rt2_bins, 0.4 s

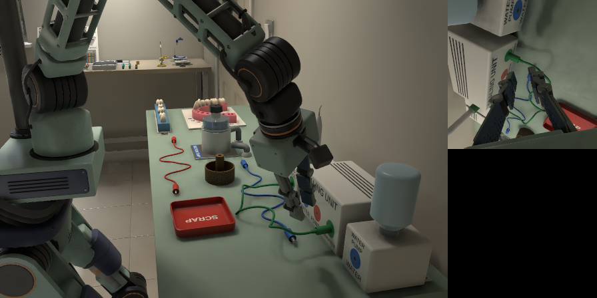R 481 -329 111, 35 27 -90, -75 -49 -44, 26. Base. Camera 222 -914 450, 18 92 -35, 98 -20 0

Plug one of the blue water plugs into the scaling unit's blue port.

0 128 145 128 91 154 86 197 128 128 128
